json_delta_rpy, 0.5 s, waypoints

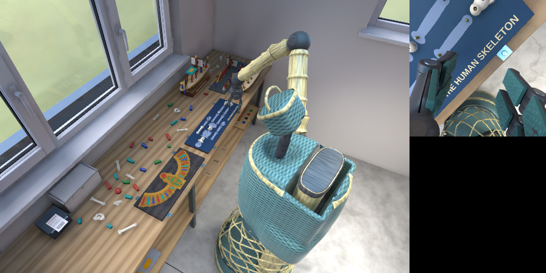R 612 -492 80, 1 1 -100, -80 -60 -1, 60. Base. Camera -172 786 1348, 43 -52 -73, -76 -65 1

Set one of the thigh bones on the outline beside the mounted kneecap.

{"arm": {"position": {"x": 1.5, "y": 1.3, "z": 0.0}, "rotation": {"roll": -0.1, "pitch": 0.1, "yaw": -0.3}}, "base": {"forward": 0.0, "left": 0.0, "turn_left": 7.0}}
